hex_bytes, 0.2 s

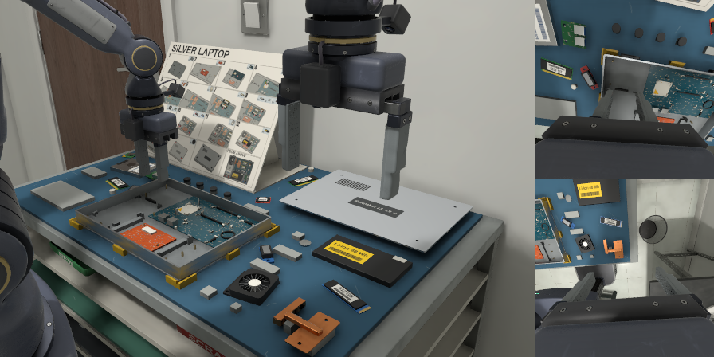R 68 189 468, 0 100 0, 76 0 -65, 110. L -230 352 881, 0 100 0, 81 0 -59, 42. Base. Camera 431, -1 39 92, 100 2 0

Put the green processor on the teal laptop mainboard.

8008008008008008000009745948027FB7F7774C6A800800800
